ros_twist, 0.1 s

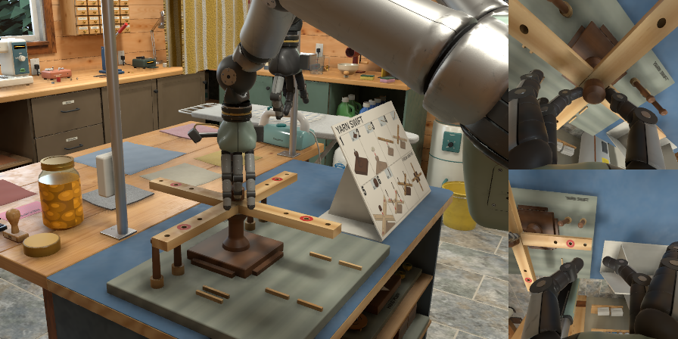R 549 -331 301, 1 0 -100, 0 -100 0, 28, tips 0 -24 145, 23 102 130, 0 22 146, -23 101 130. L 558 -96 179, 0 -1 -100, 48 -88 0, 29, tips 0 25 145, 23 -78 145, 0 -21 146, -23 -78 145. Base. Camera 126 819 548, 38 -87 -31, -92 -40 2

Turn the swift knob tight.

right_twist: {linear: {x: 0.000, y: 0.000, z: 0.000}, angular: {x: 0.00, y: 0.00, z: 0.00}}
right_gripper: {position: 0.028}
right_thumb: {thumb_x: 0.000, thumb_y: 0.000, thumb_z: 0.000}
right_index: {index_x: 0.000, index_y: 0.000, index_z: 0.000}
right_middle: {middle_x: 0.000, middle_y: 0.000, middle_z: 0.000}
right_ring: {ring_x: 0.000, ring_y: 0.000, ring_z: 0.000}
left_twist: {linear: {x: 0.001, y: 0.002, z: -0.004}, angular: {x: -0.01, y: -0.03, z: -2.14}}
left_gripper: {position: 0.014}
left_thumb: {thumb_x: 0.000, thumb_y: 0.000, thumb_z: 0.000}
left_index: {index_x: 0.000, index_y: 0.000, index_z: 0.000}
left_middle: {middle_x: 0.000, middle_y: -0.011, middle_z: 0.008}
left_ring: {ring_x: 0.000, ring_y: 0.000, ring_z: 0.000}
cmd_vel: {linear: {x: 0.000, y: 0.000}, angular: {z: 0.00}}
